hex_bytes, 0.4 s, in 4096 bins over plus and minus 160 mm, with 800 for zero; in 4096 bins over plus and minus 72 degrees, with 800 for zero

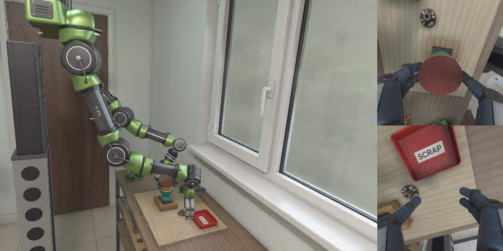R 35 672 1076, 0 100 0, 17 0 -99, 75, tips 0 -46 145, 12 45 147, -12 46 147. L -84 621 1243, 1 100 0, -88 1 -47, 67, tips 0 44 145, 12 -40 146, -12 -41 146. Base. Camera 1526, 1 22 98, 100 -6 0

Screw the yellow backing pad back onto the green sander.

800800800800800800665800800800800800800800800800807801805800808D5095B800800800800800800800800800800800800
